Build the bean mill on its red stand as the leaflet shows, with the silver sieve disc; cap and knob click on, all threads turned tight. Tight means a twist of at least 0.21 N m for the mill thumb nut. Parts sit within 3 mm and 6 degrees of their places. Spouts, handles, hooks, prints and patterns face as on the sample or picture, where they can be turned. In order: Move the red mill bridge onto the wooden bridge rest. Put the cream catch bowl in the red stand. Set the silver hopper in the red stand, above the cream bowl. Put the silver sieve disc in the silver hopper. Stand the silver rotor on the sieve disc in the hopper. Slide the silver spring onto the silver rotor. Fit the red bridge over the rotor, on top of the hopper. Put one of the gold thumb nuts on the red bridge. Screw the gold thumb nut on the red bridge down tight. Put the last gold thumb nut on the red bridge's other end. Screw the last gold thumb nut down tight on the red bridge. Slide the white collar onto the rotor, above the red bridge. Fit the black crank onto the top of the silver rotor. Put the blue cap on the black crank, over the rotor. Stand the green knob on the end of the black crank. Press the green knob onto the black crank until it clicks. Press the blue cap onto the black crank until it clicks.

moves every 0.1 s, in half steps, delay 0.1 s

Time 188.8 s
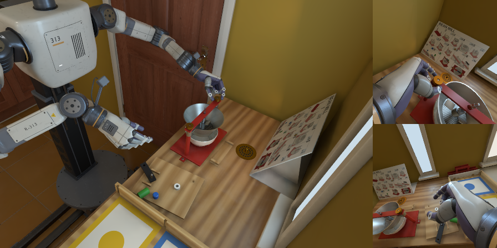C543 R475642389562564545559499419025t515519625i515574625m507543574r490540566l479539559e358636354 L545664472523557421404500473018t515476625i515431626m506457574r490460566l478461560e472645576

Lt504463485i506535484m500500497l501500497
Lt505460482i507536482m500500497r500500497
L502500501500502500500m500500497r500500497l501500497
L503500499500516500500t504460482m500500497r500500497
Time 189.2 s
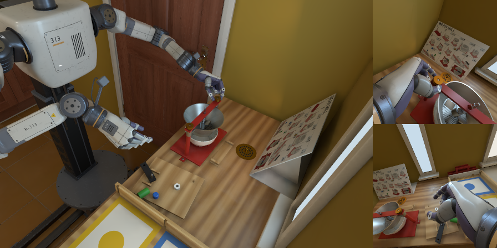C543 R475642389562564545559499419025t515519625i515574625m507543574r490540566l479539559e358636354 L545664472523557421404500473011t515473624i515437624m507456571r490460563l479461557e472645576

L504500499500532500500m500500497r500500497l500500498
L506500500500540500500m500500497r500500497l500500498
L505500497500540500500
L504500495500538500500t504460481m500500497r500499497l500499498
